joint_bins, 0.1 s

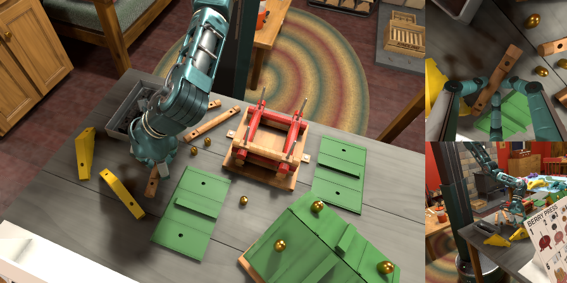R joints 20 33 43 -41 -76 -85, 493 -228 31, 0 0 -100, 26 97 0, 24, tips 0 -25 152, 15 9 150, -16 9 149. Torso joints 790. Base. Camera 818 -150 590, -56 8 -82, 10 99 2

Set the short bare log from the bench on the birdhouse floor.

124 117 159 129 116 113 15 128 128 128 128 128 128 128 128 128 128 128 128 128
